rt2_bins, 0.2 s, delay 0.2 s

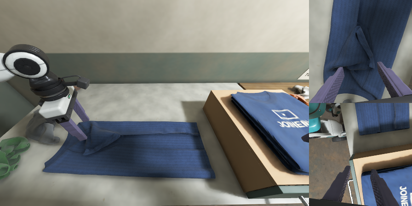R 232 -329 1087, 0 0 -100, 95 -31 0, 49. L 385 280 942, 0 0 -100, -94 -34 0, 80. Base. Head 0 43. Camera 153 0 1291, 73 0 -68, 0 -100 0

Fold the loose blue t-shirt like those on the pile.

0 128 128 128 128 128 128 158 128 113 128 128 128 137 105 128 128 128 128 128
